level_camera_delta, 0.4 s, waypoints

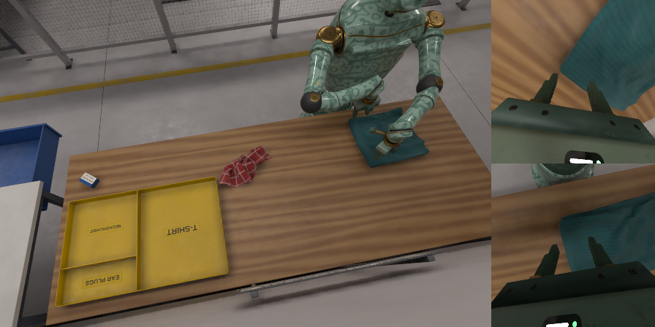R 560 1028 751, 12 99 3, 97 -13 22, 56. L 607 1027 527, 11 99 3, 76 -10 65, 57. Base. Camera 1137, -2 91 42, 100 3 0

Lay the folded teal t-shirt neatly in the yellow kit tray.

R500525500500499500500 L502525500502517501500 B500500500
